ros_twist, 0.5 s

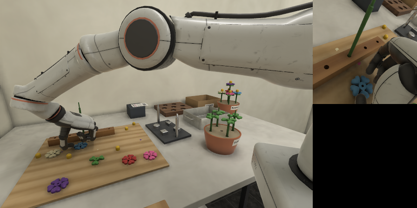R 828 -96 22, 18 -7 -98, -30 -95 1, 31, tips 22 30 158, 23 102 159, 9 61 105, -14 57 94, -31 56 84. Base. Camera 290 298 365, 37 -89 -27, -92 -38 -1

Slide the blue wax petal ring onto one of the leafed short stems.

twist: {linear: {x: 0.001, y: 0.000, z: -0.023}, angular: {x: 0.00, y: 0.00, z: 0.00}}
gripper: {position: 0.028}
thumb: {thumb_x: 0.003, thumb_y: 0.007, thumb_z: -0.006}
index: {index_x: 0.003, index_y: -0.004, index_z: -0.006}
middle: {middle_x: 0.000, middle_y: 0.000, middle_z: 0.000}
ring: {ring_x: 0.000, ring_y: 0.000, ring_z: 0.000}
little: {little_x: 0.000, little_y: 0.000, little_z: 0.000}
cmd_vel: {linear: {x: 0.000, y: 0.000}, angular: {z: 0.000}}
